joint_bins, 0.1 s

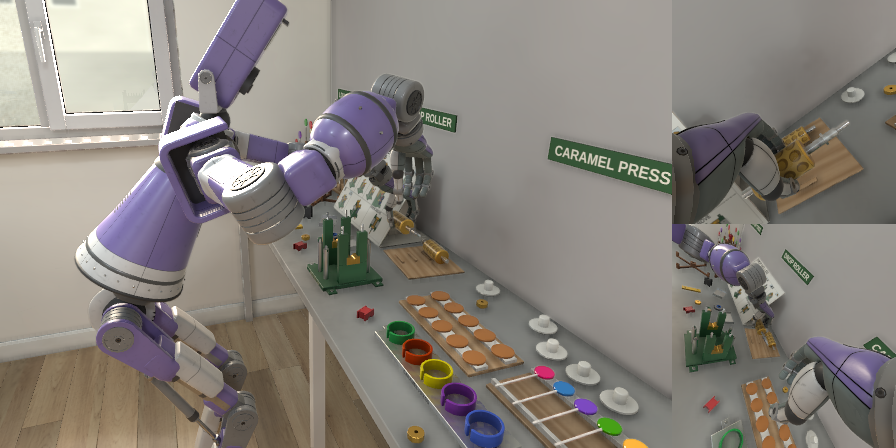R joints 136 89 -78 109 111 -81 -15, 419 -351 320, 0 0 -100, 76 65 0, 38, tips 15 20 124, 21 73 125, 4 73 126, -13 74 122. L joints 99 14 -72 92 36 -88 66, 585 -39 129, 0 -1 -100, -100 5 0, 36, tips 16 -21 124, 20 -72 125, 3 -72 125, -13 -72 122. Torso joints 401. Base. Camera -26 -1156 592, 33 88 -35, 94 -34 1

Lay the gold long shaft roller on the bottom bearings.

128 128 128 128 128 128 128 102 128 128 128 128 128 128 128 128 128 128 128 128 132 127 131 141 131 113 137 56 128 128 128 128 128 128 128 128 128 128 128 128 128 128 128 128
